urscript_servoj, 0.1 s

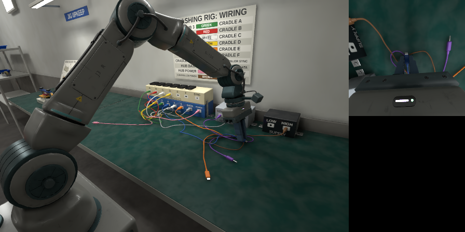R joints 1 42 -21 87 0 50 83, 607 -208 23, -4 -25 -97, -99 17 0, 12. Torso joints 462. Base. Camera 22 -413 382, 68 61 -40, 64 -77 -9
servoj([0.0237, 0.7417, -0.3701, 1.5234, -0.0049, 0.8736, 1.4441])
rq_move(227)
set_torso([0.462])
set_base([0.000, 0.000, 0.0000])

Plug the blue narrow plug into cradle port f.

servoj([0.0210, 0.7209, -0.3744, 1.5162, -0.0083, 0.9002, 1.4407])
rq_move(241)
